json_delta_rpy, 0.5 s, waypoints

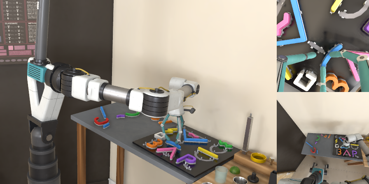R 505 -420 41, 3 0 -100, -100 -5 -3, 41, tips 0 -27 199, 25 13 197, -22 13 198. Base. Camera -766 -1399 833, 67 66 -32, 71 -70 5

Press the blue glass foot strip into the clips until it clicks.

{"arm": {"position": {"x": -0.1, "y": -1.7, "z": -9.9}, "rotation": {"roll": 0.1, "pitch": -0.4, "yaw": 0.0}, "grip": 0.17, "thumb": {"thumb_x": 0.0, "thumb_y": 8.0, "thumb_z": -2.0}, "index": {"index_x": -10.8, "index_y": -4.9, "index_z": -0.8}, "middle": {"middle_x": 8.4, "middle_y": -5.7, "middle_z": -0.9}}, "base": {"forward": 0.0, "left": -0.2, "turn_left": 0.0}}
